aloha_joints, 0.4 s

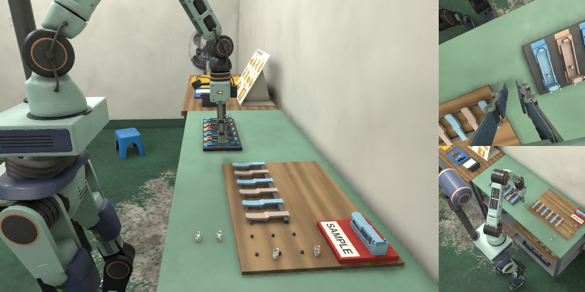R joints -26 35 -4 112 2 31 29, 455 172 82, 3 -1 -100, 13 99 0, 21. Torso joints 439. Base. Camera 394 -793 435, 5 93 -38, 100 -5 0
[-0.447, 0.613, -0.062, 1.963, 0.031, 0.542, 0.499, 0.16, 0.439, 0.000, 0.000, 0.000]

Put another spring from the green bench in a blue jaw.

[-0.247, 0.546, -0.072, 2.103, 0.037, 0.455, 0.346, 0.16, 0.439, 0.000, 0.000, 0.000]
